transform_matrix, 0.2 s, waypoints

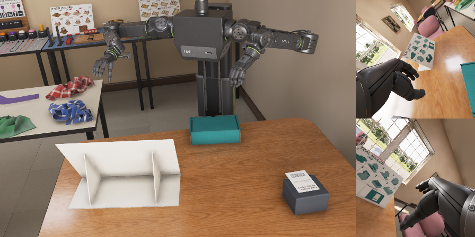R 528 -298 1079, 57 8 -82, 81 11 58, 81, tips 12 -10 103, 18 88 105, 3 90 105, -11 91 102, -23 86 87. L 438 301 1079, 12 -7 -99, -86 49 -14, 32, tips 13 -17 104, 18 -61 105, 3 -62 105, -11 -62 102, -23 -63 92. Base. Camera 1763 708 1666, -78 -41 -47, -43 90 -8
right matrix: -0.141 0.808 0.573 0.528 0.990 0.114 0.082 -0.298 0.001 0.579 -0.816 1.079; gripper: 0.081; thumb: 0.012 -0.010 0.103; index: 0.018 0.088 0.105; middle: 0.003 0.090 0.105; ring: -0.011 0.091 0.102; little: -0.023 0.086 0.087
left matrix: -0.498 -0.859 0.122 0.438 -0.867 0.493 -0.068 0.301 -0.002 -0.140 -0.990 1.079; gripper: 0.032; thumb: 0.013 -0.017 0.104; index: 0.018 -0.061 0.105; middle: 0.003 -0.062 0.105; ring: -0.011 -0.062 0.102; little: -0.023 -0.063 0.092
base: 0.000 0.000 0.000

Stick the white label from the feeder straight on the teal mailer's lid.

right matrix: -0.141 0.808 0.572 0.529 0.990 0.113 0.083 -0.298 0.002 0.578 -0.816 1.078; thumb: 0.013 -0.010 0.104; index: 0.018 0.088 0.104; little: -0.024 0.088 0.085
left matrix: -0.498 -0.859 0.121 0.439 -0.867 0.493 -0.068 0.301 -0.001 -0.139 -0.990 1.078; thumb: 0.013 -0.017 0.105; middle: 0.003 -0.061 0.105
